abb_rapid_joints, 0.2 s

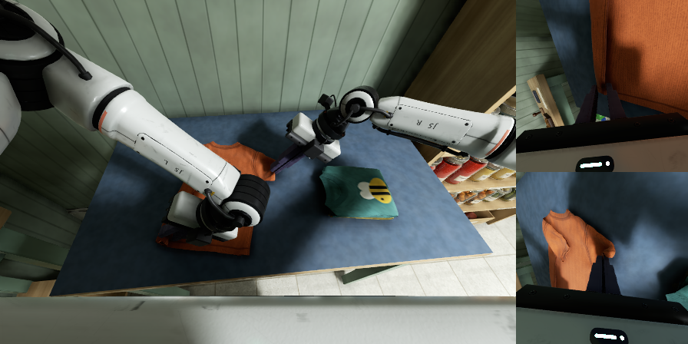R joints 74 41 -86 97 -83 56 59, 480 -51 31, 4 55 -83, -17 -82 -55, 2. L joints 99 5 -124 118 -85 100 106, 293 198 32, 5 70 -71, -5 -71 -70, 20. Torso joints 322. Base. Head 0 54. Camera 143 0 481, 58 0 -81, 0 -100 0
T_ROB_R: MoveAbsJ [74.0,41.2,-86.5,96.9,-83.1,56.1,59.3], vmax, fine, tool0;
T_ROB_R: g_MoveTo 2.2;
T_ROB_L: MoveAbsJ [99.0,5.4,-124.1,118.2,-85.0,99.6,105.6], vmax, fine, tool0;
T_ROB_L: g_MoveTo 19.6;
Set_torso [322.1];
Set_base [0.0,0.0,0.0];
Set_head [-0.1,54.4];

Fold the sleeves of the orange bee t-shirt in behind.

T_ROB_R: MoveAbsJ [74.0,41.3,-86.5,96.9,-83.1,56.0,59.3], vmax, fine, tool0;
T_ROB_R: g_MoveTo 0.1;
T_ROB_L: MoveAbsJ [98.8,4.6,-123.7,117.7,-84.5,99.8,105.9], vmax, fine, tool0;
Set_base [-0.1,0.0,0.0];
